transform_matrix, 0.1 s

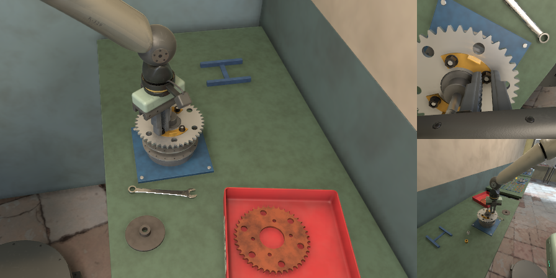R 552 -14 121, 0 0 -100, -85 -52 0, 11. Camera 487 -669 777, 18 66 -73, 97 -22 4
matrix: 0.525 -0.851 0.001 0.552 -0.851 -0.525 0.004 -0.014 -0.003 -0.004 -1.000 0.121; gripper: 0.011

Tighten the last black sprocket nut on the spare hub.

matrix: 0.090 -0.996 0.003 0.552 -0.996 -0.090 0.003 -0.015 -0.003 -0.004 -1.000 0.121; gripper: 0.000
